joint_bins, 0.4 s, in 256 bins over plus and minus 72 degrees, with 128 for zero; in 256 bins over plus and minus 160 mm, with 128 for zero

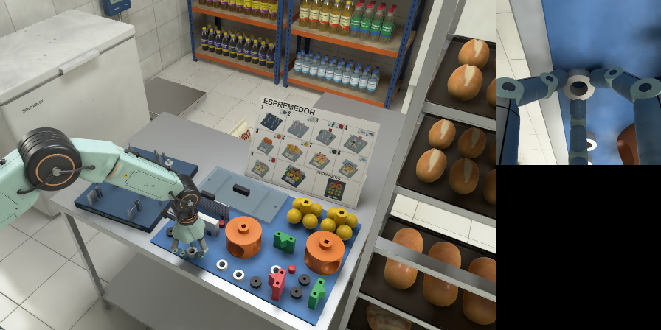R joints 48 56 76 9 43 1, 382 -453 25, 1 0 -100, 57 -82 0, 25, tips 0 -20 146, 18 11 146, -17 10 145. Torso joints 273. Base. Camera -334 -710 1022, 75 9 -66, 13 -99 1

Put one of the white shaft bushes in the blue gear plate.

128 128 128 128 128 128 16 128 132 125 123 125 124 133 126 124 128 128 128 128
